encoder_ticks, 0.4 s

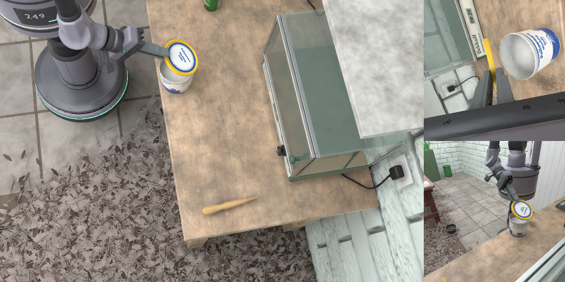R joints -21 41 126 -59 -58 -58, 382 341 1076, 6 81 -58, -4 -58 -81, 9. Torso joints 287. Camera 1029 265 2338, -28 13 -95, 18 98 8
1809,2510,3479,1371,1386,1385,9,287

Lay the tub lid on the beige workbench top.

1809,2510,3476,1369,1383,1389,0,287
